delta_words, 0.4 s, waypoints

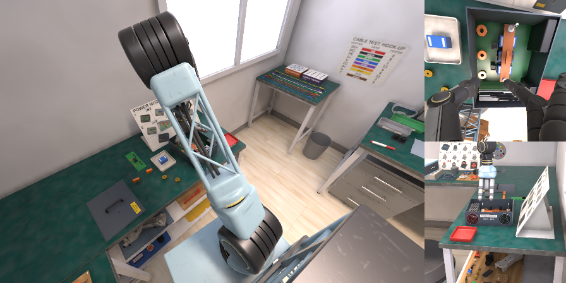R -145 730 698, 5 100 5, 69 -7 72, 49, tips 0 -45 176, 30 125 157, 0 27 178, -30 124 158. Camera 862, 0 73 69, 100 0 0

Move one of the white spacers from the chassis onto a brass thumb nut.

R right 45 away 7 tipaway 0 close 15t500509499i500500500m500495499r500500500
